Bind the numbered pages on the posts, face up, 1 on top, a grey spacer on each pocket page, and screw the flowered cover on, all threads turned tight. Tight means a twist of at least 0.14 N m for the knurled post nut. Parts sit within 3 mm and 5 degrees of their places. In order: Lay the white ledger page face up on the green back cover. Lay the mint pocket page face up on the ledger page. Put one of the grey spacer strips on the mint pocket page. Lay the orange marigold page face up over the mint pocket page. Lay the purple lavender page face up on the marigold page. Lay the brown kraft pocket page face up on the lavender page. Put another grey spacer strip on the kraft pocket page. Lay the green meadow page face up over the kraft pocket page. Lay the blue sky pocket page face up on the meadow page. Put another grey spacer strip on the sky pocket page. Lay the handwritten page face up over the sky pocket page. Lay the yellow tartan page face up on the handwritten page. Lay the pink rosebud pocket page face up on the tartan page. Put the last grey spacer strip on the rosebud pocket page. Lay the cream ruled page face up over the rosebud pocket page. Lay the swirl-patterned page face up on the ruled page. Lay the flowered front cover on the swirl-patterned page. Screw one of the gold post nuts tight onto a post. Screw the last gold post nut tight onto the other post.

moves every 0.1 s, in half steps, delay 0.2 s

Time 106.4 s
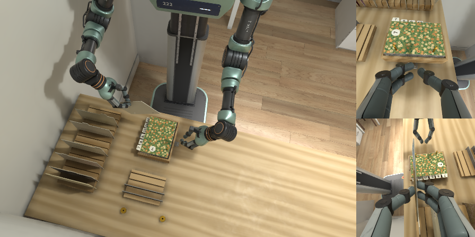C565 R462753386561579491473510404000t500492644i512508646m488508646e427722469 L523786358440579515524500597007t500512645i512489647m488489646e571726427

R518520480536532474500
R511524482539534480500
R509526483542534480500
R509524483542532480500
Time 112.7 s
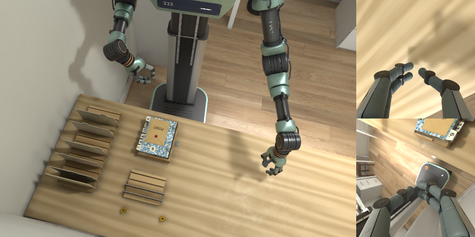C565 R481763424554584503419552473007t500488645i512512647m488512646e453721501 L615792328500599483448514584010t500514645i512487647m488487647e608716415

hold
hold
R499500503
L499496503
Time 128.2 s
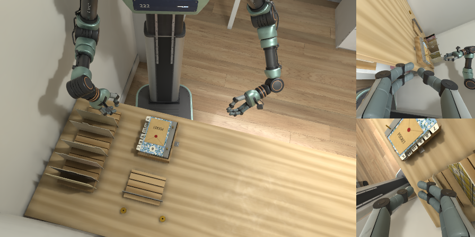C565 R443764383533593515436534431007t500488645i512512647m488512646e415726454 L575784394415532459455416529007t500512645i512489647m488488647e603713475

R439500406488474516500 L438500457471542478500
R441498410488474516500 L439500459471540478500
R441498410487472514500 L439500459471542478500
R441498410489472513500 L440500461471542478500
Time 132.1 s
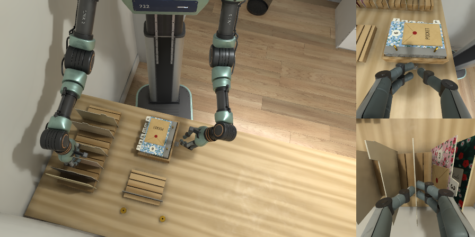C565 R409775331501600504477505403000t500491645i512508647m488508647e419710408 L523786358440579515524500597007t500512645i512489647m488488647e557723427

Rt500522487i500483491m500484491
R501498502
R501488502t500521488i500483491m500484492
R501470502
R513452499499500494500
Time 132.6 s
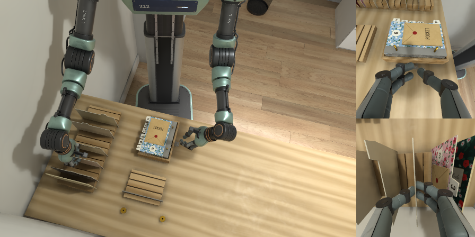C565 R409775331501600505477505403000t500493644i512506646m488506646e419710408 L523786358440579515524500597007t500512645i512489647m488488647e557723427

R537440492495502480500
R563442484493502467500
R582452478491502457500
R593460474489502449500
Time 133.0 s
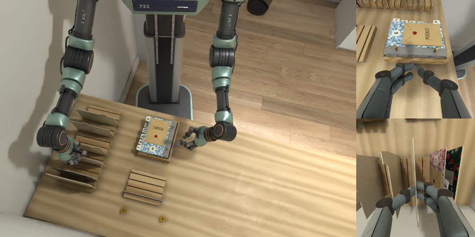C565 R413767330508600503477505403000t500493644i512506646m488506646e418710408 L523786358440579515524500597007t500512645i512489647m488488647e557723427

R599462471489504446500
R601464474491506445500
R601468483494510446500
R593478501502518448500
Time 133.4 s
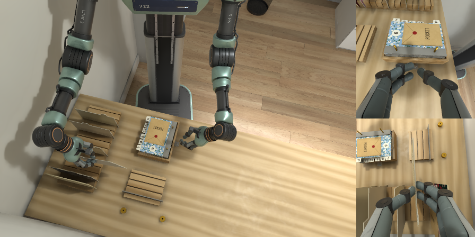C565 R432758325541591496477506403000t500493644i512506646m488506646e418709406 L523786358440579515524500597007t500512645i512489647m488488647e557723427

R580492523515526454500
R564506542526530462500
R546518556534532471500
R535524565540534477500
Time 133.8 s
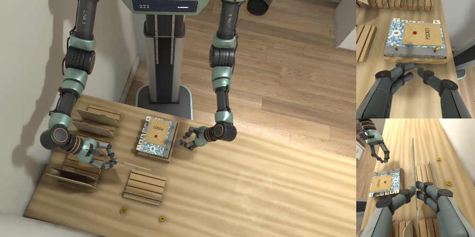C565 R452753324570571491469518407000t500493644i512506646m488506646e420712409 L523786358440579515524500597007t500512645i512489647m488488647e557723427

R529526566542534480500
R530526568544534479500
R529526566542532480500
R529526566542532480500
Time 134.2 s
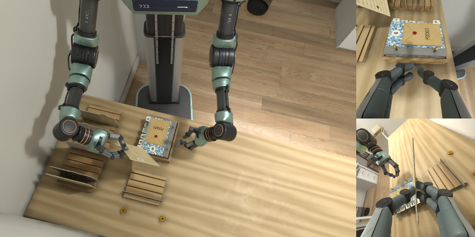C565 R461757336579560490454548425000t500493644i512506646m488506646e420719422 L523786358440579515524500597007t500512645i512489647m488488647e557723427

R530528568544534479500
R529530566542532480500
R528536569542532480500
R529540566542532480500
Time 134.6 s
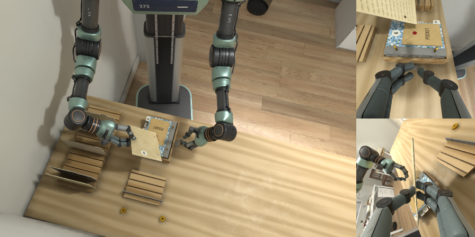C565 R467763350585552488448574457000t500493644i512506646m488506646e420725436 L523786358440579515524500597007t500512645i512489647m488488647e557723427

R528540565540532481500
R525534555535526484500
R519526540525520488500
R512516525514512492500
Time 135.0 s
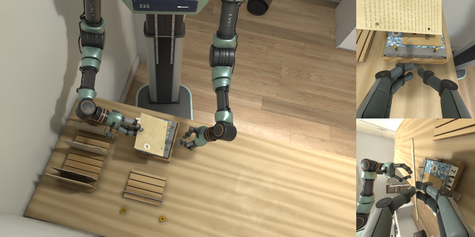C565 R473771363588545482454588494000t500493644i512506646m488506646e423728452 L523786358440579515524500597007t500512645i512489647m488488647e557723427

R504506511505504497500
hold
hold
R509504499
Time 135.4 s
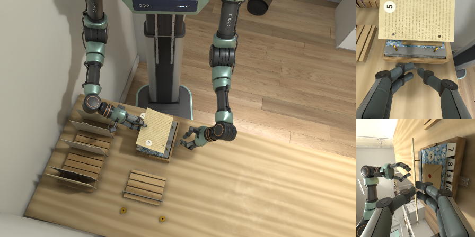C565 R476775369588542479459591510000t500493644i512506646m488506646e424728458 L523786358440579515524500597007t500512645i512489647m488488647e557723427

R518508499500502500500
R521510497
R521512497
R512514497
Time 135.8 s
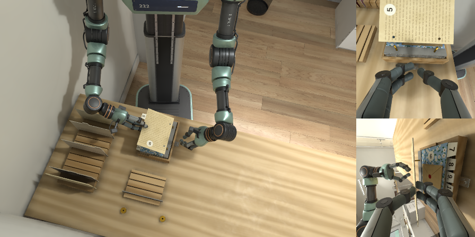C565 R477776369588542479459591510000t500493644i512506646m488506646e426729457 L523786358440579515524500597007t500512645i512489647m488488647e557723427

R504514500501500502500
R500512500501500506500
R499510503501500509500
R499508503502500511500
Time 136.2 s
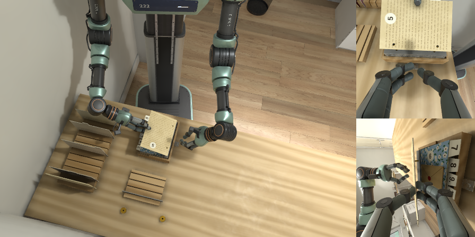C565 R480779368588542479459591510000t500493644i512506646m488506646e429729456 L523786358440579515524500597007t500512645i512489647m488488647e557723427

R499508503503500510500
hold
hold
hold
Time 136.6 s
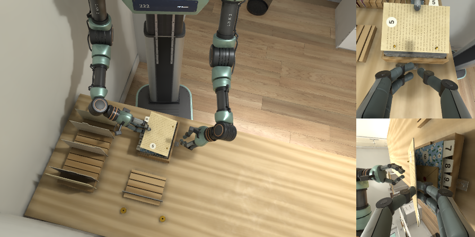C565 R480782368585548479454588511000t500494644i512506646m488506646e430729456 L523786358440579515524500597007t500512645i512489647m488488647e557723427

R499506503500500504500
R499514503502500511500
R499520503504500514500t500519489i500482491m500483491
R499524503503500517500
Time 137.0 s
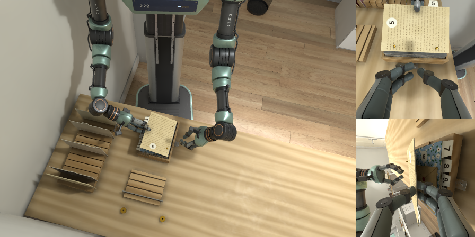C565 R480783368584550480452587512000t500494644i512506646m488506646e430729456 L523786358440579515524500597007t500512645i512489647m488488647e557723427

R498524504503500517500
R498518504503500512500t500515493i500486493m500487494
Rt500505498i500495498m500495498
R499502503t500499501i500500499m500500499
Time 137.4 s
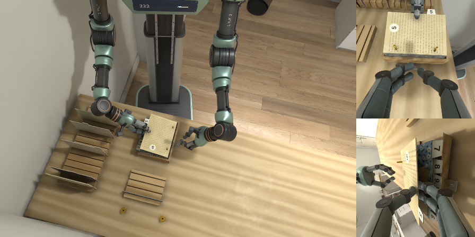C565 R479788368578559481442581514000t500494644i512507646m488507646e433729455 L523786358440579515524500597007t500512645i512489647m488488647e557723427

Rt500498500i500501499m500501499
Rt500497500i500501499m500502499
hold
Rt500498500
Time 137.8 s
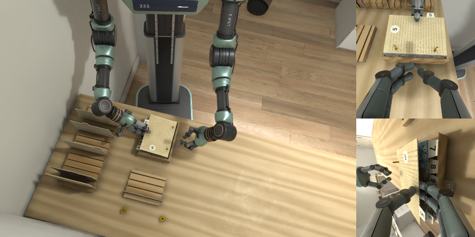C565 R479789368577561481441579514000t500492644i512509647m488509647e433729455 L523786358440579515524500597007t500512645i512489647m488488647e557723427

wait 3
R498498501501500502500t500501500
R487492505502500508500
R473482509503500512500
R468452509500496512500
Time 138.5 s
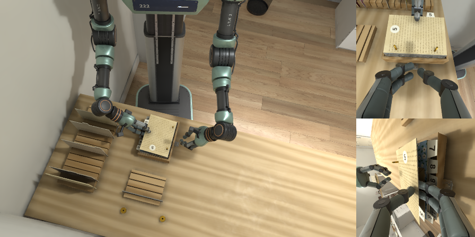C565 R479789368576562481440578515003t500490644i512510646m488510646e433729455 L523786358440579515524500597007t500512645i512489647m488488647e557723427

R468424505499490510500
R459426501494476513500t500499500i500502500m500501500
R446446499489462520500t500498501
R441458495486454524500t500497501
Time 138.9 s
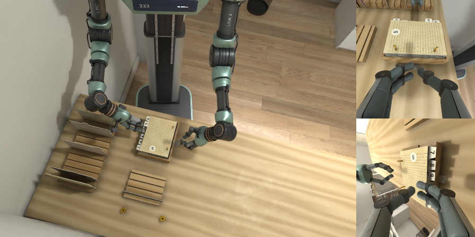C565 R472778369571569485432573511002t500491644i512510646m488510646e429729458 L523786358440579515524500597007t500512645i512489647m488488647e557723427

R439462494486452524500
R442466496486452524500t500498501m500501501
R441466497486452524500
R442468499486450524500
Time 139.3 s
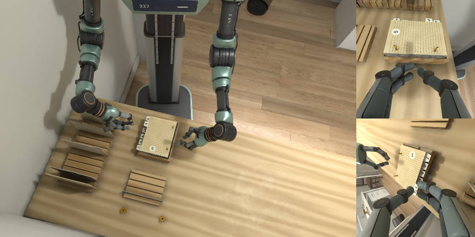C565 R459770368561579499422560480006t500488645i512511646m488511646e421727450 L523786358440579515524500597007t500512645i512489647m488488647e557723427

R443472498486452524500
R444478495486452524500
R442486496485452525500
R442492499485452525500
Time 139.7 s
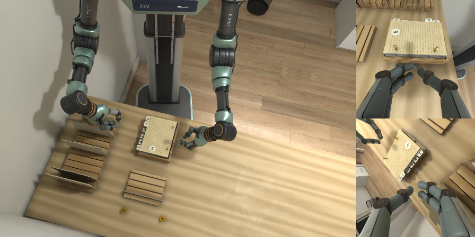C565 R446764368545589509426542447008t500487646i512511646m488512647e417725442 L523786358440579515524500597007t500512645i512489647m488488647e557723427

R444496500486454524500
R443498498486452524500
R442498499485452525500
R444498500486454524500
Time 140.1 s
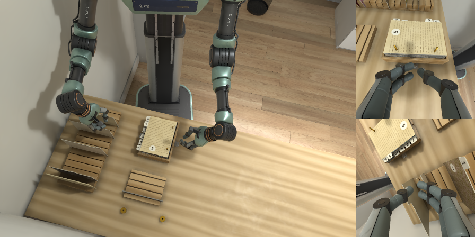C565 R435763367527596511441526424008t500487646i512511646m488512647e415724438 L523786358440579515524500597007t500512645i512489647m488488647e557723427

R450500501488458523500
R462500501489466518500
R475498501493478511500
R487498501497488506500
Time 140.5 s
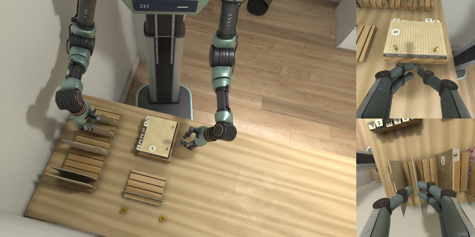C565 R421764366505600506470508405008t500487646i512511646m488512647e414724439 L523786358440579515524500597007t500512645i512489647m488488647e557723427

hold
hold
hold
R500510504
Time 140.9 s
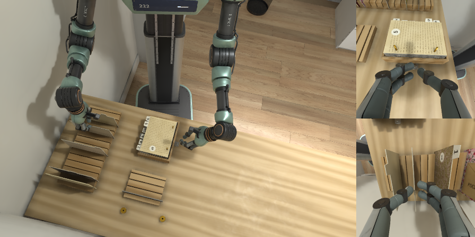C565 R419763366501600504477504403008t500487646i512511646m488512647e413724440 L523786358440579515524500597007t500512645i512489647m488488647e557723427

R500524507
R499538510
R499542510m500499500
R499538510t500504499i500498500m500496499
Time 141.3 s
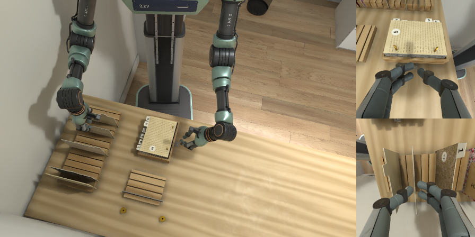C565 R419767366501600505477505403008t500487646i512511646m488512647e413724441 L523786358440579515524500597007t500512645i512489647m488488647e557723427

R500528507t500504500m500496500
R502514503t500505500i500496500m500495500
Rt500504500i500496500m500495500
Rt500504500i500496500
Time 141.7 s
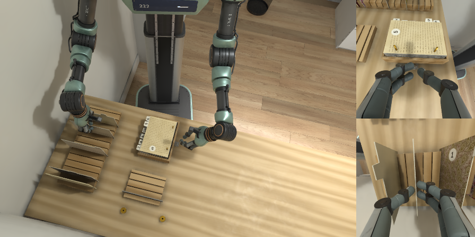C565 R418774368501600505477505403003t500490645i512510646m488509647e414725444 L523786358440579515524500597007t500512645i512489647m488488647e557723427

Rt500502499i500499500m500498499
Rt500510495i500493497m500491496
Rt500519489i500487493m500485492
Rt500523486i500483491m500481490
R499494503
R499478503
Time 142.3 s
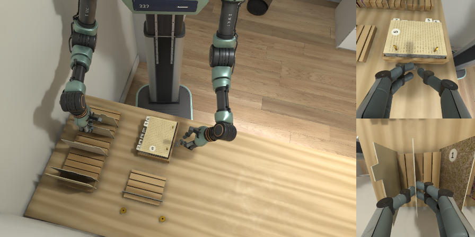C565 R418775368501600504477505403000t500493645i512507646m488506646e414725444 L523786358440579515524500597007t500512645i512489647m488488647e557723427

R505460501499502498500
R527446494496502486500
R550442487494502473500
R573446478491502461500
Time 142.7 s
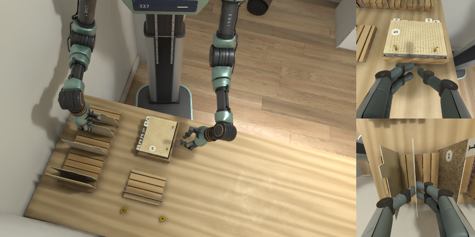C565 R419770368503600504476504403000t500494644i512506646m488506646e413725444 L523786358440579515524500597007t500512645i512489647m488488647e557723427

R591456473490502450500
R597462472488502447500
R600464472488504444500
R599468475492508447500
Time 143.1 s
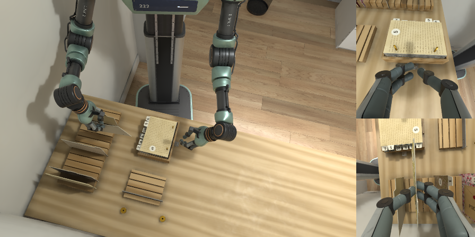C565 R436759362532595497476505403000t500494644i512507646m488506646e411723441 L523786358440579515524500597007t500512645i512489647m488488647e557723427

R595472477497514446500
R581486488509522451500
R565500497520528458500
R543514507530530469500
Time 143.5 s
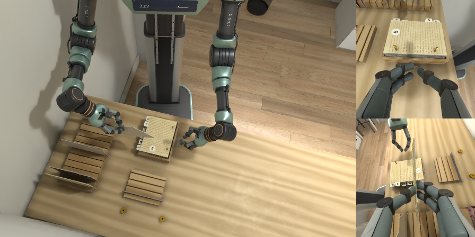C565 R457753357565576490472512405000t500494644i512507646m488506646e414724440 L523786358440579515524500597007t500512645i512489647m488488647e557723427

R528522516536532474500
R518526519541534479500
R517526520542534480500
R518526519542534480500
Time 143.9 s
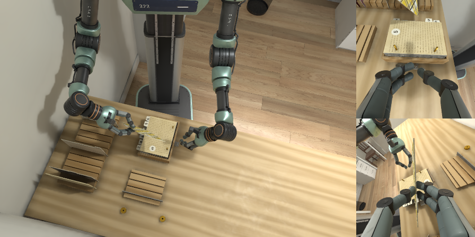C565 R466756359578562490457541419000t500494644i512507646m488506646e418726443 L523786358440579515524500597007t500512645i512489647m488488647e557723427

R518526519539532480500
R518526519540532481500
R518530519542532480500
R518532519542534480500
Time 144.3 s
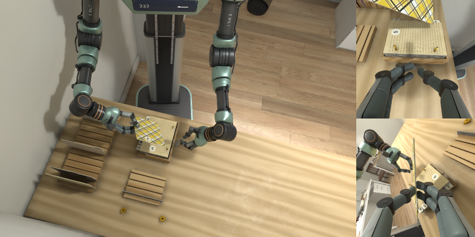C565 R470762362583554488449568448000t500494644i512507646m488506646e419727448 L523786358440579515524500597007t500512645i512489647m488488647e557723427

R517538520542534480500
R517538520540532481500
R515540519538530482500
R513530515529522486500
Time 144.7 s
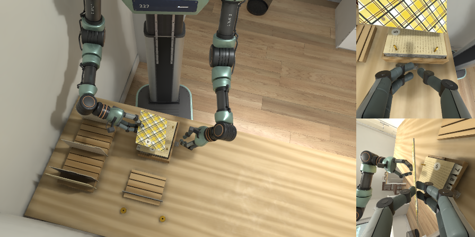C565 R473769366587546483451586485000t500494644i512507646m488506646e422728454 L523786358440579515524500597007t500512645i512489647m488488647e557723427

R511520512520516491500
R505508504510508497500t500521488i500483491m500481490
hold
hold
